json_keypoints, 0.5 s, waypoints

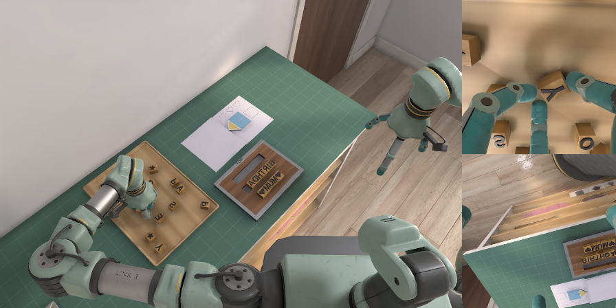R 423 -179 307, 0 0 -100, 0 100 0, 142, tips 0 -82 147, 71 41 147, -71 41 147. L 362 501 29, 0 0 -100, 18 98 0, 26, tips 0 40 147, 10 -6 146, -10 -6 146. Base. Camera -81 235 1046, 54 0 -84, 1 -100 1
{"right": {"points": [423.5, -179.4, 426.7, 422.9, -260.4, 306.7, 423.2, -98.3, 306.6], "thumb": [0.0, -81.8, 146.7], "index": [70.7, 40.7, 146.7], "middle": [-70.8, 40.7, 146.7]}, "left": {"points": [362.1, 501.1, 149.2, 366.4, 523.6, 29.2, 358.2, 478.1, 29.3], "thumb": [0.0, 40.1, 147.0], "index": [9.9, -5.6, 146.5], "middle": [-10.4, -5.6, 146.5]}, "base": [0.0, 0.0, 0.000]}

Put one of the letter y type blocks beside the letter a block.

{"right": {"points": [423.1, -179.7, 426.8, 422.7, -260.6, 306.7, 423.0, -98.5, 306.8]}, "left": {"points": [362.3, 500.9, 148.8, 365.9, 519.3, 28.8, 359.2, 481.9, 28.8], "thumb": [0.0, 34.1, 147.0], "index": [6.9, -3.7, 146.5], "middle": [-7.4, -4.6, 146.5]}}
